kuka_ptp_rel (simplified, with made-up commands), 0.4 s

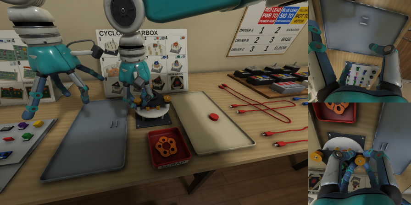R joints 80 21 -82 86 81 -79 31, 429 -10 93, 1 0 -100, 64 76 1, 28, tips 0 -21 124, 21 0 124, 0 20 123, -20 0 122. L joints 73 46 -73 106 -99 85 -51, 429 156 131, 0 1 -100, -57 -82 -1, 62, tips 0 37 123, 96 0 108, 0 -38 123, -95 0 110. Torso joints 466. Base. Head -10 38. Camera 162 -15 292, 77 -14 -62, -18 -98 0

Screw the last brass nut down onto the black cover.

R: PTP_REL {A1 1.16, A2 -0.25, A3 -1.52, A4 -1.30, A5 1.59, A6 1.37, A7 -48.94}
R: GRIP(28.4)
R: SET_middle({middle_x 0.0, middle_y 1.1, middle_z -0.1})
R: SET_ring({ring_x -1.3, ring_y 0.0, ring_z 0.6})
L: PTP_REL {A1 -0.06, A2 -0.24, A3 -0.02, A4 -1.12, A5 0.21, A6 -0.13, A7 -0.92}
L: GRIP(61.6)
